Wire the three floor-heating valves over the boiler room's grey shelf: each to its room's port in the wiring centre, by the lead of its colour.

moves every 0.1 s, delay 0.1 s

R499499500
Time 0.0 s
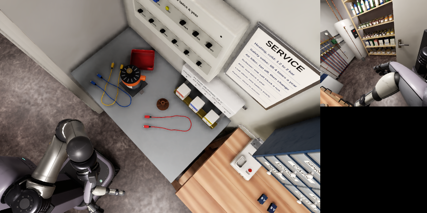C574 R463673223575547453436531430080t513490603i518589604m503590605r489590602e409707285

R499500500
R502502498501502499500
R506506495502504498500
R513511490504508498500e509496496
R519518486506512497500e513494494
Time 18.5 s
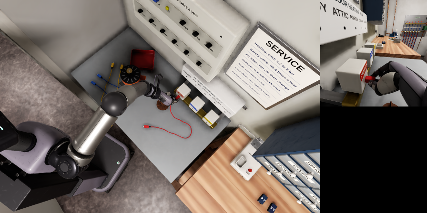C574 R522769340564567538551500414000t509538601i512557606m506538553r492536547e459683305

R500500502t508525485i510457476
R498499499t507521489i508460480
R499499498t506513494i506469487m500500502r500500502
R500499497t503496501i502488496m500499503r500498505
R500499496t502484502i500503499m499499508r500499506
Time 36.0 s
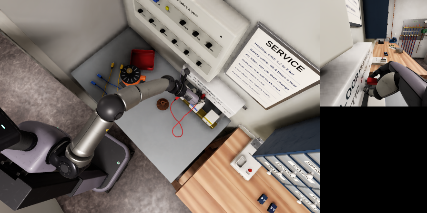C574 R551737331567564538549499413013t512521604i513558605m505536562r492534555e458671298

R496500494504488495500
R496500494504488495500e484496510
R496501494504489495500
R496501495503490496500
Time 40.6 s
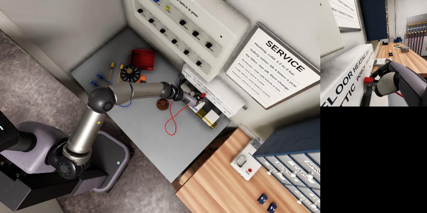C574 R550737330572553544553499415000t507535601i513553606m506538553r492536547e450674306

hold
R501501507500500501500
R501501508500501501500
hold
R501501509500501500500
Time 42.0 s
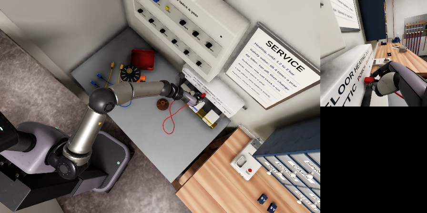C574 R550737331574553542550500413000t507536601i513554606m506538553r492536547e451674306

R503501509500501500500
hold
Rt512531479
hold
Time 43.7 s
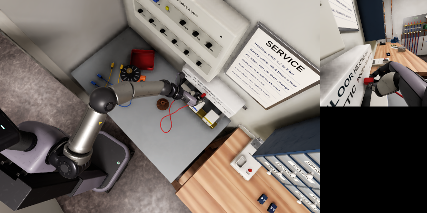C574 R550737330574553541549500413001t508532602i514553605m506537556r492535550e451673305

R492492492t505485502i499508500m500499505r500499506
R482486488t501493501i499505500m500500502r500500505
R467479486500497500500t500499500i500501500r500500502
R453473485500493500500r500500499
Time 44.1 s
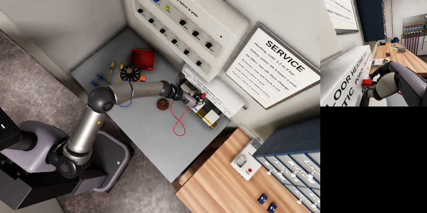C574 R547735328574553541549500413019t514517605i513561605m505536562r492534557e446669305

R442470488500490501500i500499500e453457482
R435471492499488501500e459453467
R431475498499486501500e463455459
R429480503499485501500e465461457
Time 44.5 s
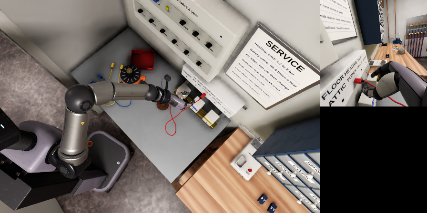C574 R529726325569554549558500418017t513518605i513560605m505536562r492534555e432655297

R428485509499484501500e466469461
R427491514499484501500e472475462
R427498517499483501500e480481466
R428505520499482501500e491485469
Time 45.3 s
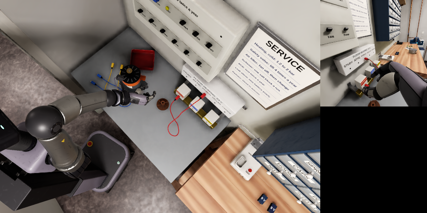C574 R484725334545556569584499445017t513518605i513560605m505536562r492534555e421643279

R435523526499478501500e515505508
R437526527499477501500e513508516
R439528528499475501500e519512523
R441531528498475501500e516516529
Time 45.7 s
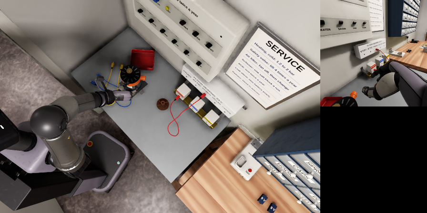C574 R463733343527557577594499467017t513518605i513560605m505536562r492534555e425645283

R445533528498474501500
R450534527498474501500
R454536527499474500500
R459537526499474500500
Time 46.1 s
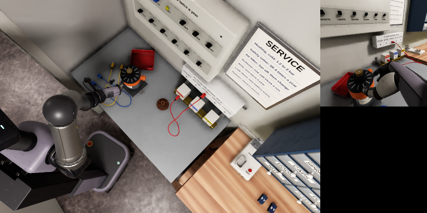C574 R445743352504559580600500495017t513518605i513560605m505536562r492534555e428652295

R464538526498474500500
R469539525498474500500e520534531
R473539524498474500500e523536528
R476539523498474500500
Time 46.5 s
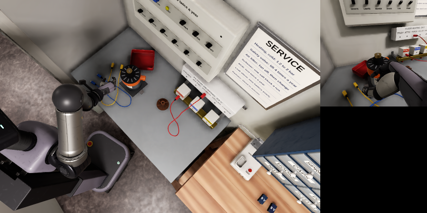C574 R432756361482561577597500523017t513518605i513560605m505536562r492534555e432662305

R479537522498474499500
R479536521498474499500
R480535520499474499500
R482534519499474499500
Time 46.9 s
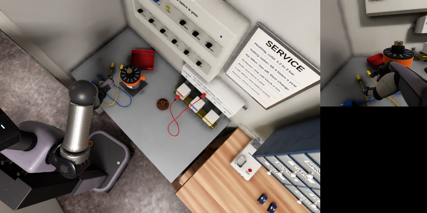C574 R425768368461563567586500550017t513518605i513560605m505536562r492534555e436673312

R484531517499476499500
R486527515499478499500
R488522512499482499500
R490518509499485499500
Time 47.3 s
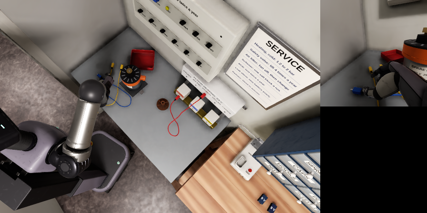C574 R419778373445564554570500571017t513518605i513560605m505536562r492534555e440683316

R491515507499489499500
R493512505
R495507503
R497503502500499500500
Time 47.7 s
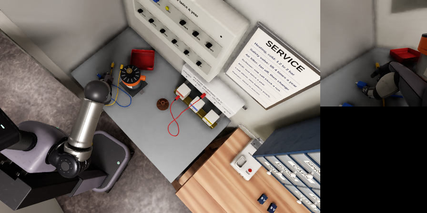C574 R416783375440565547561500579017t513518605i513560605m505536562r492534555e441687317

hold
hold
hold
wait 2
R495505503
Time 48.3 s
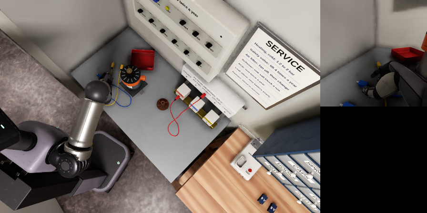C574 R416784376439565546561500579017t513518605i513560605m505536562r492534555e441687317

R491510505t500504500i500497500
R490512506
R492511505t500508499i501493499m500500498r500500498e500513504
R495507503t499504500i500496500m500501500r500500501e502509502
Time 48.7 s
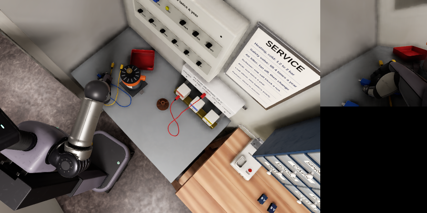C574 R413787377439565546561500579012t513523604i513557605m505536562r492534555e440691319

Rt500504500i500496500m500500501r500500501e502506501
R499502500m500500501r500500501
Rt500503500i500496500
Rt500504500i500496500
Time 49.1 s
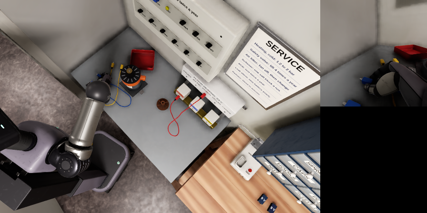C574 R413788378439565547561500579006t513526604i513553605m505537563r492534556e440692319

Rt499504500i500496500
R500497499t499501500i499500500
R500492499t500507498i501493498m500500499r500500499
R501482499t500514495i502486495m500500497r500500497
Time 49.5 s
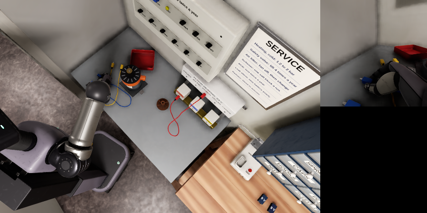C574 R413788378439565546561500579004t513528605i513552605m505537562r492534555e440692319

R501474498t501510497i502489497
R501473498t500508498i501492498m500500497
R501478498m500500497r500500498
Rr500500498
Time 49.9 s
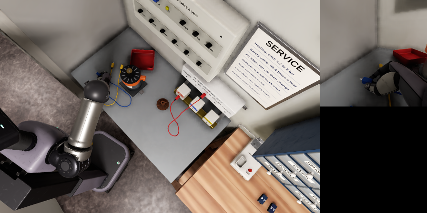C574 R414780377440565547561500579003t513528605i513551606m505537559r492534552e441685317

Rm500500497r500500498
hold
R499499500m500500497r500500498
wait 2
R500489498500505499500m500501499r500501499
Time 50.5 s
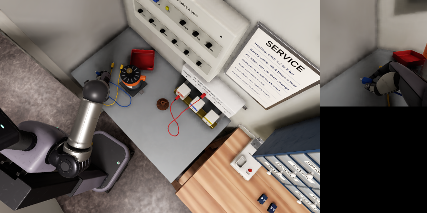C574 R414779377439565547561500579003t512529605i513551606m505537555r492534549e441683316

R501477496501510498500
R502463493501517497500e483465488
R503453489501521496500e480457482
R505446486500523496500r500501499e481452475
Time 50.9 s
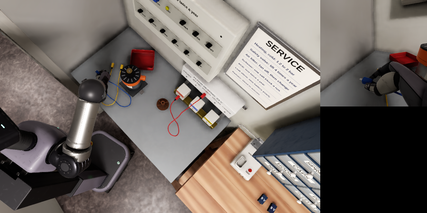C574 R415771376447565554570498571003t512529605i513551606m505538554r492535549e436674313

R507443484499524495500t501509497i501491497e481451469
R508440483499525496500t502511496i502489496m500500499
R510438481499526496500t501512496i502488496r500501499e477452457
R513436478499526496500t501514495i502486495e482455451
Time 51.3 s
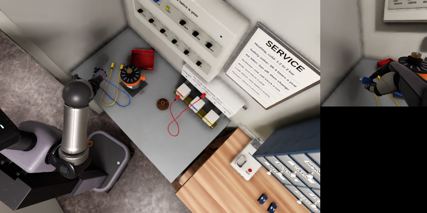C574 R418753372466568565586495550003t513529604i513550605m505538553r492536548e429658302

R517437474499525497500t502516494i503485494e494461447
R522439470499524498500t502517494i503483494e513470446
R528443466499523498500i503483493e532480448
R533448463499523499500e547490450
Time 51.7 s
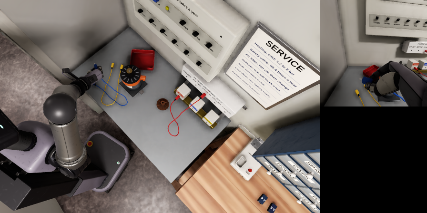C574 R424733364488569571597492525002t513529604i514550606m505538553r492536547e431647285

R538452460499522499500e555500451
R542457458499521499500e560509452
R544461457499520499500e561517452
R546465456499519500500e561526453
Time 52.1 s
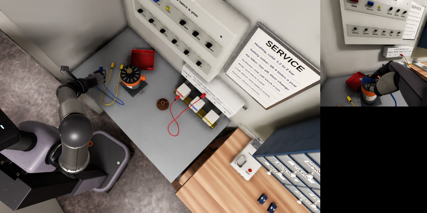C574 R437717351506570572600490502002t512529604i513550605m505538553r492536547e449648269

R547467455500518500500e559534453
R549470454500517500500e557542453
R551472454501517500500e548545451
R552475454501516500500e537544448
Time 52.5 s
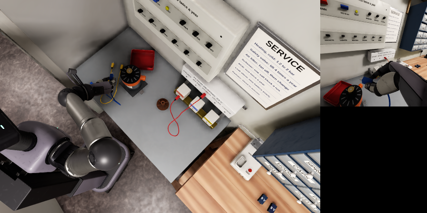C574 R452706336519570569598491483002t513529604i513550605m505538553r492536547e467660253

R553478454501515501500e530548448
R554481455501515501500e526552451
R555484456501514501500e523559456
R558488459501514500500e520563461
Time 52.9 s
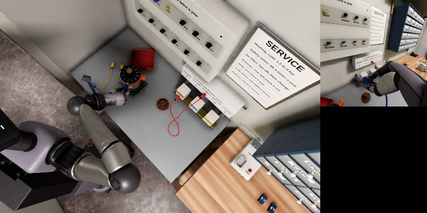C574 R470699321529569566594492467002t513529604i513550605m505538553r492536547e476676237

R560493461502513500500e514565465
R562499463502512500500e508565470
R564504466502512500500e503561473
R565510470502512500500
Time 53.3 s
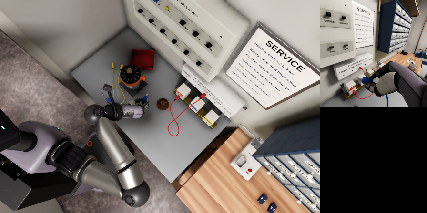C574 R489697309537568563589494455002t513529604i513550605m505538553r492536547e480697226

R566516474502511500500
R565523480502511500500
R564529484502510500500
R562535490502510500500
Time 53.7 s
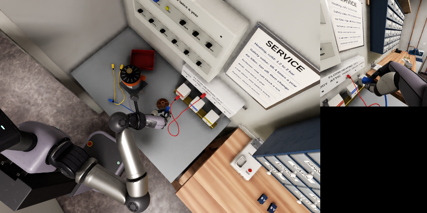C574 R511702300544567560583496444002t513529604i513550605m505538553r492536547e478710220

R561538494502509500500
R560541498502509500500
R559542500502508500500
R558542502502508499500
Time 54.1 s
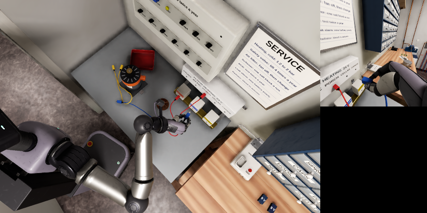C574 R532715298550566556576497436002t513529604i513550605m505538553r492536547e478713219

R556541504502508499500
R552537505502507499500
R548533506503506500500
R543527507502505500500
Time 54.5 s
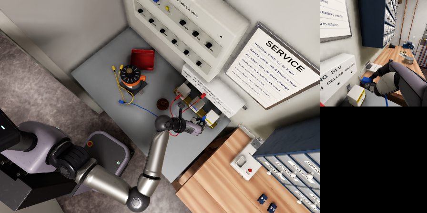C574 R550728298555565553571498429002t513529604i513550605m505538553r492536547e480708224

R538522509502504500500
R531517510502504499500
R525512510
R519507510
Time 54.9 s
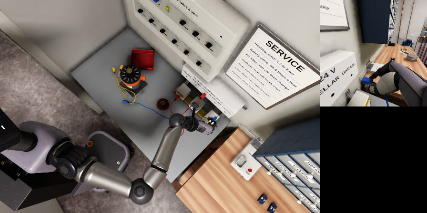C574 R563736300557564552567500426002t513529604i513550605m505538553r492536547e483702232

R513503508t502512496i502489496
R507500506t501508498i501494498
hold
Ri501493498
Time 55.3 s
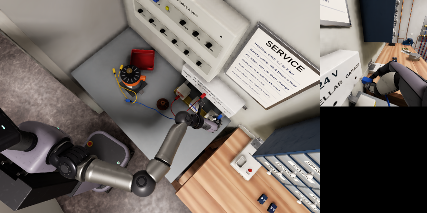C574 R567737303558563552567500425003t513529605i513551605m505538553r492536547e484700236

hold
hold
hold
hold
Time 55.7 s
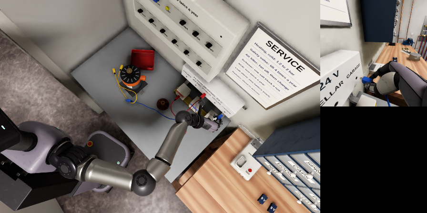C574 R567737303558563552567500425003t513529605i513551606m505538553r492536547e484700236

hold
hold
hold
hold
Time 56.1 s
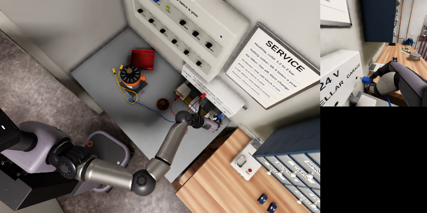C574 R567737303558563552567500425003t513529605i513551606m505538553r492536547e484700236

R502499502497498503500
R504499504495497506500
R506498506495497505500
R505499506
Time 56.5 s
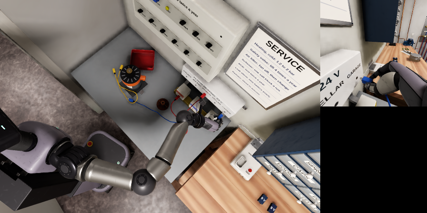C574 R568737303555567551568500427003t513529605i513551606m505538553r492536547e485698239

R504499505498499501500
R503499504
R503499504
R503499504
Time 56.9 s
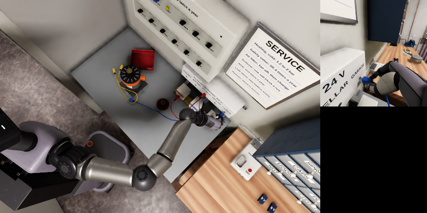C574 R570737305553569550569499428003t513529605i513551606m505538553r492536547e485697241

R502499504i502491497
Rt501510496i502489496
Rt502512496i502488496
Rt503514495i502487495
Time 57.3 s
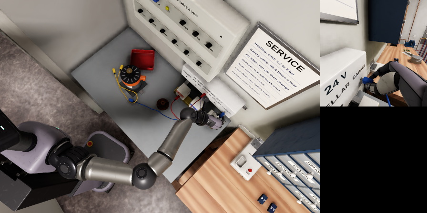C574 R571737305553569549569499427003t512529604i513550605m505538553r492536547e485697242

Rt503516495i502485495
Rt503517494i503484494
R500500503500502500500t505527487i505474487m500500501r500500501
R500500506500505500500t507538476i509463474
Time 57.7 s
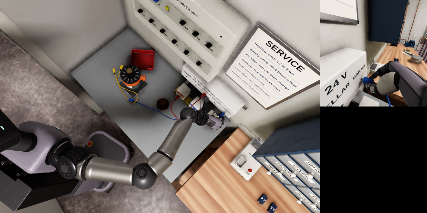C574 R571737305553569549569499427002t512530604i514550605m505538553r492536547e485697243

R500500509500508500500t508539474i509461472
R501499511500510500500m500500499r500500499
R502499512500510500500
R503500513500510500500t509537476i510460471
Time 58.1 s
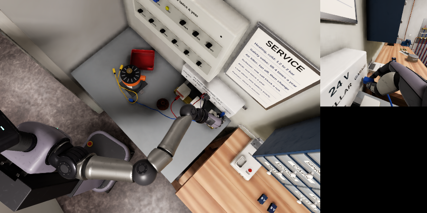C574 R571737307557569544562499422000t511532603i513552605m506538553r492536547e486695249

R503500513500508500500
R504501513501506500500t510534478i511458470
R504501512
hold
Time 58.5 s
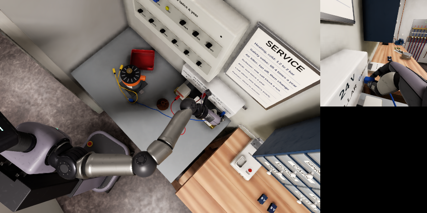C574 R571737308561569539554500416000t510535602i513554606m506538553r492536547e486694255

Rt510531480i511455469
hold
hold
hold
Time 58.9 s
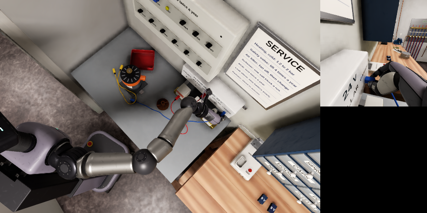C574 R571737309561569539553500415000t509536602i512555606m506538553r492536547e486694255

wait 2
Rt512530480
Rt512530481i511457472
R501500505t511524487i509462479
R499499501t509518492i506468486
